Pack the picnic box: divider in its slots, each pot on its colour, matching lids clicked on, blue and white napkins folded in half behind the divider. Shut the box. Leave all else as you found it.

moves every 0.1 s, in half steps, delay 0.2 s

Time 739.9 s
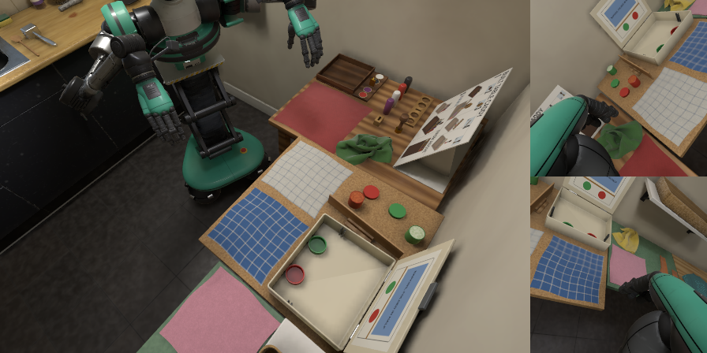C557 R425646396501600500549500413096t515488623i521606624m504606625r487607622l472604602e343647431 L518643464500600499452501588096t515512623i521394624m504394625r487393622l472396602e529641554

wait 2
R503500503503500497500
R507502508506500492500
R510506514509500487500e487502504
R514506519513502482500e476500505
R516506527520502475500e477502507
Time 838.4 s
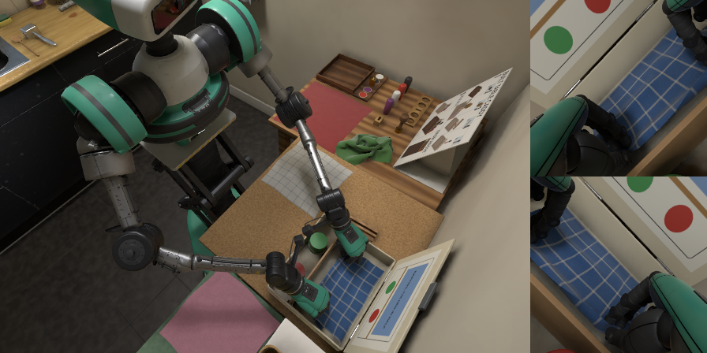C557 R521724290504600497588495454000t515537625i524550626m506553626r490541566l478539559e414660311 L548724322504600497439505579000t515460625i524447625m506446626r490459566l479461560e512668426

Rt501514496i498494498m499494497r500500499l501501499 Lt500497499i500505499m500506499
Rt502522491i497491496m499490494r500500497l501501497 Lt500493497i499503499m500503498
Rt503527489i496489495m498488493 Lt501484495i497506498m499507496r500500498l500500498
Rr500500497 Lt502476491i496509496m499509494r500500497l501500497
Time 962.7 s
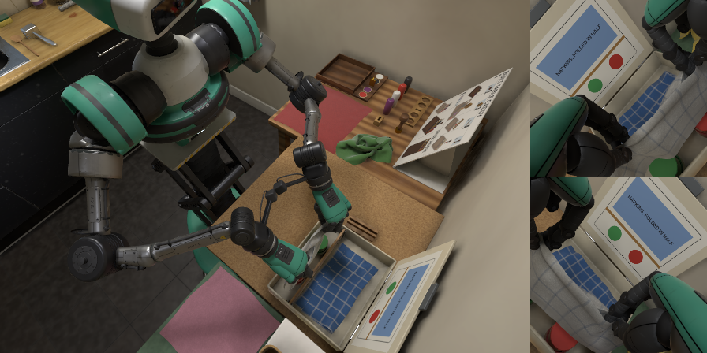C557 R507686301501600500591499459000t512549621i525552626m506563623r490543556l478542551e400651303 L531686329501600500445500583000t517460625i525446626m508448626r490457556l478458551e523660432

R547552459503500503500 L549552461503500503500
R547550461503500503500 L550550463
R547546461 L550548463501498502500
R546544464 L548544463
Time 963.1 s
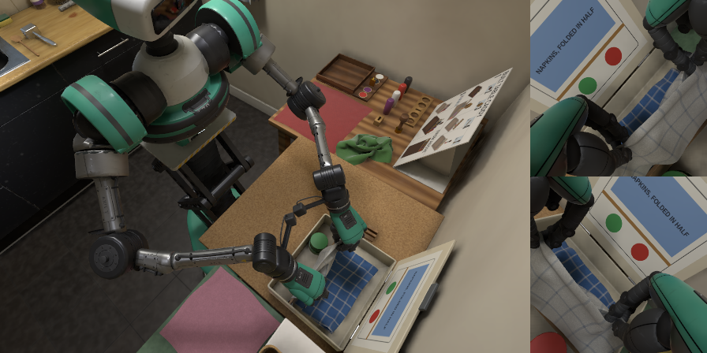C557 R518698291497600503591504459000t512549621i525552626m506563623r490543556l478542551e410653306 L542698319498600503445496584000t517460625i525446626m508448626r490457556l478458551e521658424

R544540464498502501500 L546540464
R542538465 L544538466
R537536470498500499500 L541536469
R532536474497500497500 L536536473497500497500
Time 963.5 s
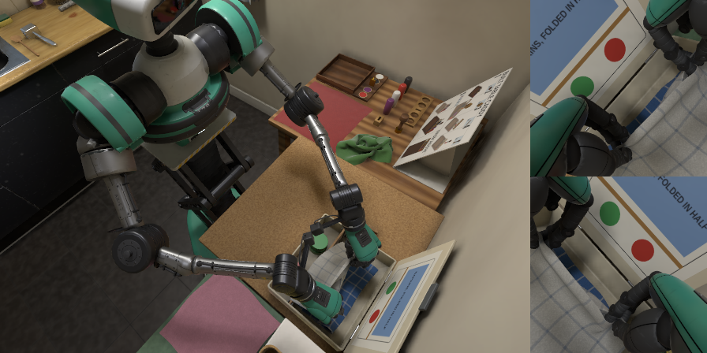C557 R526705284497600503591504458000t512549621i525552626m506563623r490543556l478542551e421653309 L550705312497600503445496583000t517460625i525446626m508448626r490457556l478458551e518655414

R529534477494500495500 L529534479496500495500
R524534483 L525534485494500495500
R514536490497500497500 L518534491
R507536496 L510536497e488490481
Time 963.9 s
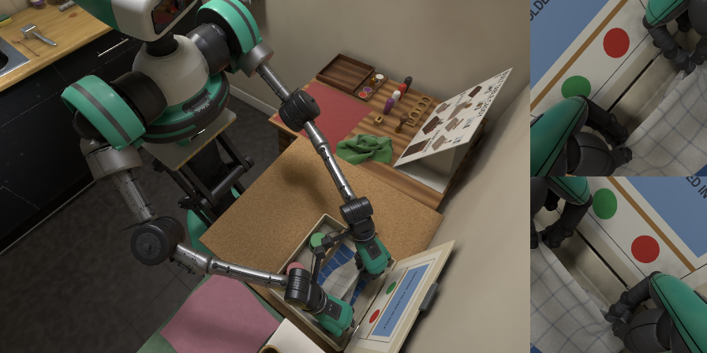C557 R532713279499600501591502458000t512549621i525552626m506563623r490543556l478542551e430653313 L556712307499600501445498584000t517460625i525446626m508448626r490457556l478458551e513650406

R502536499 L504538501e491490484
R501534502 L502534501499498498500e489490482
R499522502 L502522501e490494488
R498518501 Le496498495
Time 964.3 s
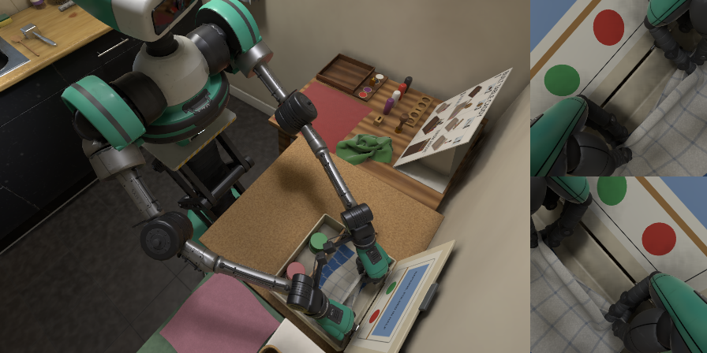C557 R533719278501600500591500458000t512549621i525552626m506562623r490543556l478542551e432655316 L557720307499600501445499583000t517460625i525446626m508448626r490457556l478458551e511648401

L504506499
R503504497501500502500
hold
hold
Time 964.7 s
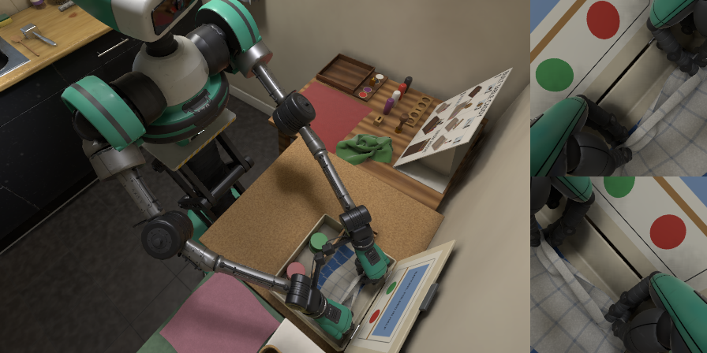C557 R533722279500600500591500458000t512549621i525552626m506562623r490543556l478542551e432655316 L557721306499600500445499583000t517460625i525446626m508448626r490457556l478458551e510648400

R500476500e495488489 L500478500
R498452501 L499456502
R495436504 L493440506
R490434509 L489438512
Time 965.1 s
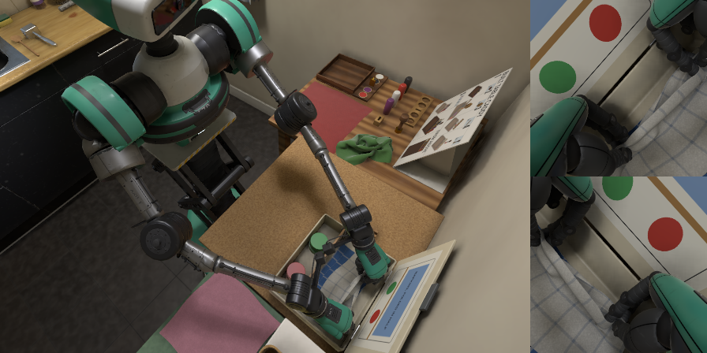C557 R533717279500600500591500458000t512549621i525552626m506563623r490543556l478542551e431654314 L557717306500600500445500583000t517460625i525446626m508448626r490457556l478458551e513649404

R485426513 L485428513
R480422516 L480422516
R475420522 L473420522e535494542
R469422528500500500500 L469424528500502500500
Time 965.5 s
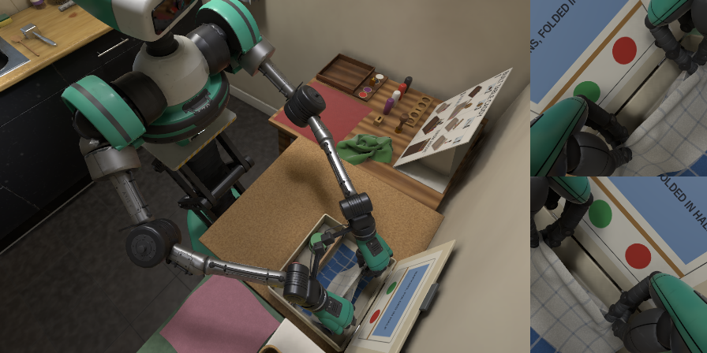C557 R530703281500600500591500458000t512549621i525552626m506563623r490543556l478542551e424652309 L554702309500600500444500583000t517460625i525447626m508448626r490457556l478458551e520650412

R460430534499500498500 L460430534499502498500
R452438541499500498500e443488477 L452438541498500499500
R445448547499500498500 L446448545498500499500
R444456550498500499500 L445456547
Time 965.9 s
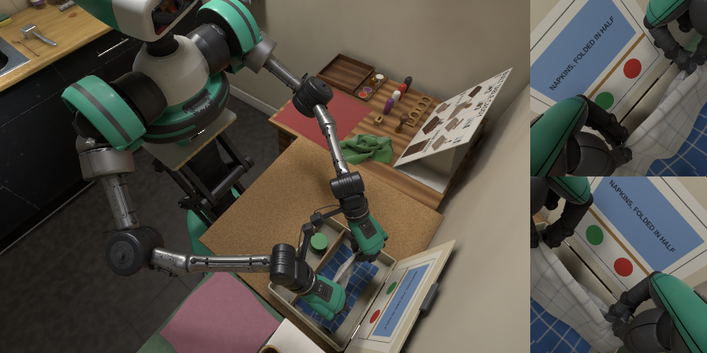C557 R522688288502600499591498458000t512549621i525552626m506563623r490543556l478542551e414650305 L546688316502600499445502583000t517459625i525446626m508448626r490457556l478458551e526650422

R444470550 L441470548500500500500
R444480550500498500500 L441480548500500500500
R442488550500498500500 L442490550500500500500
R443492548499500498500 L445492547e506508536
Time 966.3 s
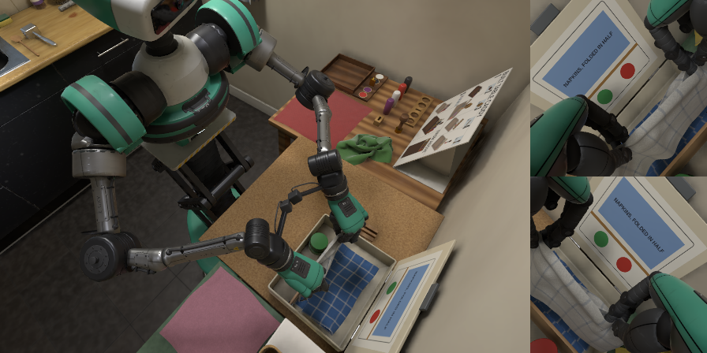C557 R510682298503600497591496458000t512549621i525552626m506563623r490543556l478542551e402649302 L534681326503600497445505583000t517459625i525447626m508448626r490457556l478458551e528653431

R463496531 L463496530500500500500
L484498511
R501500502t504509497i497490497m500498500
Rt504503500i497493498m500501501 L502502499502502501500
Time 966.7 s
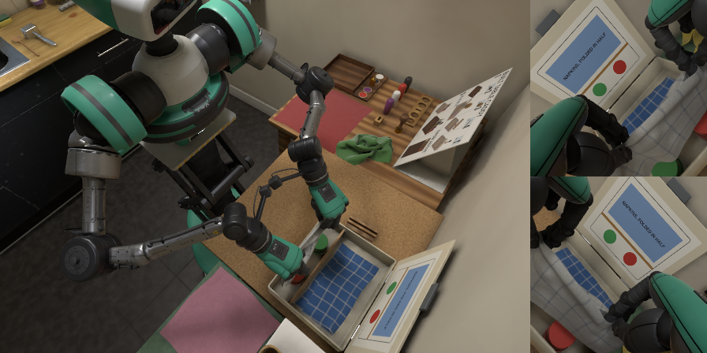C557 R502680304505600496591494458000t512549621i525552626m506563623r490543556l478542551e395649302 L527680332504600496444506583000t517459625i525447626m508448626r490457556l478458551e529654436

Rt504501500
Rt504503499 L500498500
hold
Ri499493498
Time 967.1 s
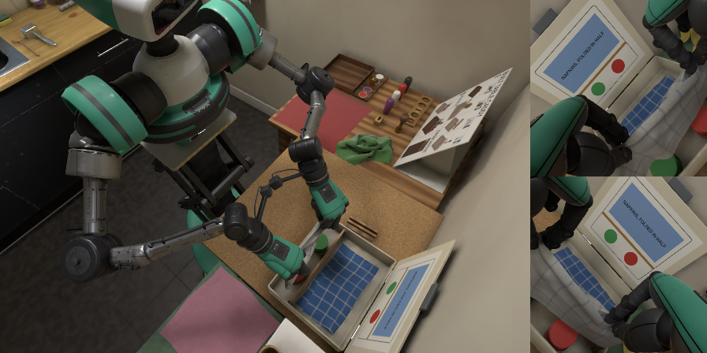C557 R503681304504600497591495458000t511547622i524551626m506563624r490543556l478542551e395649302 L527680332503600497445504583000t517459625i525447626m508448626r490457556l478458551e529654436

hold
hold
hold
hold
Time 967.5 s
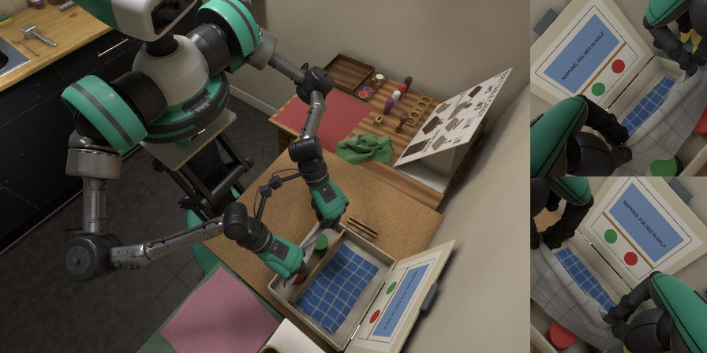C557 R503681304504600497591495458000t512547622i525550626m506563624r490543556l478542551e395649302 L527680332503600497445504583000t517459625i525447626m508448626r490457556l478458551e529654436

hold
hold
hold
hold
